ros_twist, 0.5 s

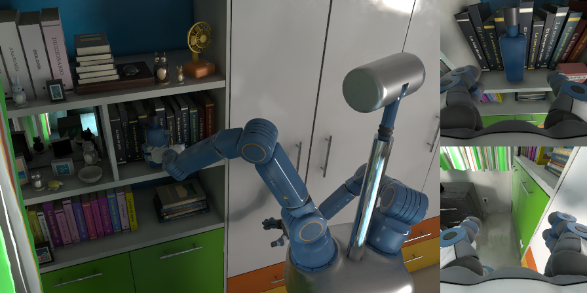R 408 122 22, 3 97 -26, 100 -3 0, 95, tips 0 -60 116, 16 59 118, -15 58 117. L 420 566 532, 96 13 -26, 13 -99 0, 97, tips 0 61 116, 15 -59 118, -15 -59 118. Camera -835 635 1315, 83 -19 -53, -22 -98 0

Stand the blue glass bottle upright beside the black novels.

finished: true
